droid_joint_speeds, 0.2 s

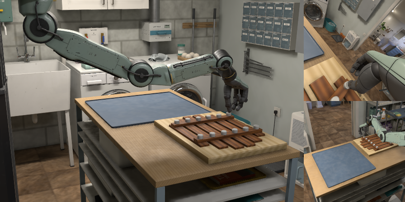R joints 8 57 46 20 -73 -33, 880 -28 81, -1 0 -100, 91 42 0, 25, tips 20 34 148, 31 78 150, 8 78 150, -13 48 79. Torso joints 620. Base. Camera 27 -1492 568, 30 92 -27, 95 -31 0

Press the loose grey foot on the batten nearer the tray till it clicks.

[-0.01, 0.04, -0.28, 0.02, 0.21, -0.08, 0.79, 0.000, 0.000, 0.000, 0.000, 0.000, 0.000, 0.000, 0.000, 0.000, 0.000, 0.000, 0.000, 0.000, 0.000, 0.000, 0.00]
